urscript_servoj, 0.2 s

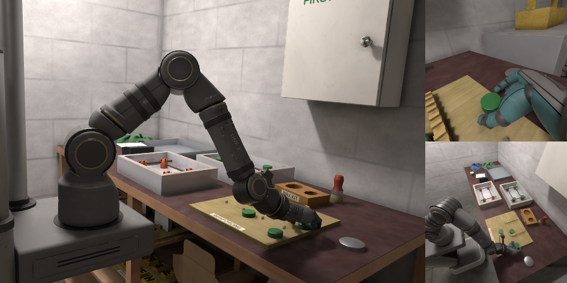R joints 16 41 -21 114 -30 -38 93, 538 -240 844, 69 33 -64, 43 -90 0, 33, tips 13 8 105, 13 70 105, 6 37 62. Torso joints 512. Camera -231 -779 1199, 63 76 -17, 78 -63 6
servoj([0.2795, 0.7152, -0.3693, 1.9902, -0.5219, -0.6706, 1.6224])
rq_move(150)
set_thumb([0.013, 0.008, 0.105])
set_index([0.013, 0.070, 0.105])
set_middle([0.006, 0.037, 0.062])
set_torso([0.512])

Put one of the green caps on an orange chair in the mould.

rq_move(164)
set_thumb([0.013, 0.012, 0.105])
set_index([0.013, 0.065, 0.105])
